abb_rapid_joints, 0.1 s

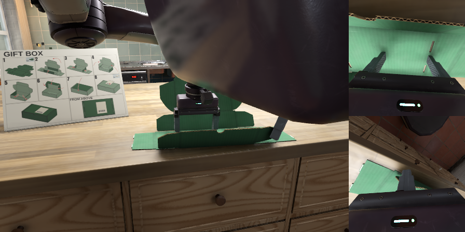R joints 87 82 -112 125 -55 -3 96, 348 -253 33, 7 31 -95, -54 81 23, 0. L joints 72 1 -88 72 -82 -23 145, 471 -71 16, 11 -3 -99, 23 97 0, 99. Torso joints 814. Base. Camera -106 181 268, 91 -29 -30, -31 -95 -2
T_ROB_R: MoveAbsJ [87.1,82.0,-112.0,124.9,-54.6,-2.8,95.9], vmax, fine, tool0;
T_ROB_R: g_MoveTo 0.0;
T_ROB_L: MoveAbsJ [71.8,1.0,-88.0,71.6,-81.7,-23.2,145.2], vmax, fine, tool0;
T_ROB_L: g_MoveTo 99.2;
Set_torso [813.8];
Set_base [0.0,0.0,0.0];

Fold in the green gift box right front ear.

T_ROB_R: MoveAbsJ [87.7,80.4,-110.0,121.8,-55.4,0.5,104.2], vmax, fine, tool0;
T_ROB_L: MoveAbsJ [70.6,1.0,-89.1,70.7,-80.0,-23.4,144.0], vmax, fine, tool0;
T_ROB_L: g_MoveTo 99.0;
Set_torso [812.6];
